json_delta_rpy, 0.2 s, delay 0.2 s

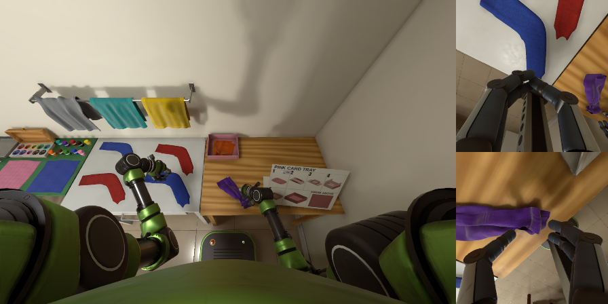R 363 -112 88, 0 0 -100, -71 -71 0, 52, tips 0 -35 146, 12 34 146, -12 34 147. L 435 349 243, 5 2 -100, 42 -91 0, 0, tips 0 4 144, 12 -4 146, -12 -4 146. Base. Head 0 57. Camera 102 1 1020, 54 0 -84, 0 -100 0

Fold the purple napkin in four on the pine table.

{"right": {"position": {"x": 1.7, "y": 1.1, "z": 2.1}, "rotation": {"roll": 0.0, "pitch": 0.0, "yaw": 5.4}, "grip": 0.40, "thumb": {"thumb_x": 0.0, "thumb_y": 1.3, "thumb_z": 0.0}, "index": {"index_x": 0.0, "index_y": -1.0, "index_z": -0.1}, "middle": {"middle_x": 0.0, "middle_y": -1.0, "middle_z": -0.1}}, "left": {"position": {"x": 4.3, "y": -19.2, "z": -7.4}, "rotation": {"roll": -0.5, "pitch": 0.5, "yaw": 0.6}, "grip": 0.01, "thumb": {"thumb_x": 0.0, "thumb_y": 8.1, "thumb_z": 1.0}, "index": {"index_x": 0.0, "index_y": -6.8, "index_z": 0.1}, "middle": {"middle_x": 0.0, "middle_y": -7.2, "middle_z": 0.5}}}
